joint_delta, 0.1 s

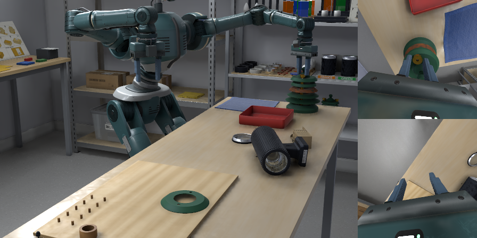R joints 133 67 -125 92 -74 95 -140, 443 -418 1004, 0 0 -100, 32 95 0, 60. L joints 113 50 -120 70 108 -83 100, 546 392 934, 1 -1 -100, -100 9 -1, 30. Torso joints 317. Base. Camera 1707 -1483 1311, -70 67 -27, 69 72 -1

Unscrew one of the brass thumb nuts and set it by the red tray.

R501499501499501502500500 L492502517497493491204500 T499 B500500500
